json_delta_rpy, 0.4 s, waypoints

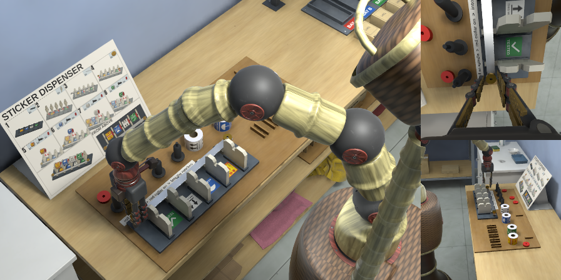R 587 274 73, 0 1 -100, -99 12 0, 33. Base. Camera -102 821 1492, 38 -49 -79, -80 -60 -1

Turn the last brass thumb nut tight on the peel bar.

{"arm": {"position": {"x": -0.9, "y": -0.1, "z": -0.1}, "rotation": {"roll": -0.3, "pitch": 0.1, "yaw": -46.1}, "grip": 0.16}}
